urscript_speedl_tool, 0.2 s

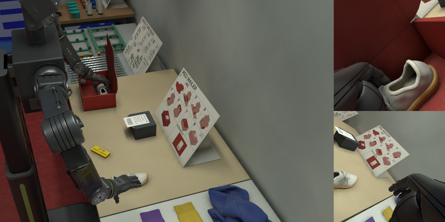R -110 1069 924, 21 95 23, 63 -31 71, 80, tips 13 -7 104, 17 86 105, 3 86 105, -10 86 102, -23 85 87. L -318 1205 1773, 13 99 4, -95 14 -27, 42, tips 12 -10 105, 17 -62 106, 4 -66 105, -11 -67 102, -23 -60 92. Base. Camera 1241, 2 60 80, 100 -4 0

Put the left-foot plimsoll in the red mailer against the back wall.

speedl(in_tool([0.000, 0.002, 0.001, 0.00, 0.00, 0.00]), a=5) # right
rq_move(2) # right
set_thumb([0.000, 0.000, 0.000]) # right
set_index([0.000, 0.000, 0.000]) # right
set_middle([0.000, 0.000, 0.000]) # right
set_ring([0.000, 0.000, 0.000]) # right
set_little([0.000, 0.000, 0.000]) # right
speedl(in_tool([0.004, -0.007, -0.148, 0.00, 0.00, 0.00]), a=5) # left
rq_move(114) # left
set_thumb([0.000, 0.009, 0.001]) # left
set_index([0.000, -0.007, 0.001]) # left
set_middle([0.000, -0.012, 0.001]) # left
set_ring([0.000, -0.006, 0.000]) # left
set_little([0.000, -0.014, 0.000]) # left
set_base([0.000, 0.000, 0.00])
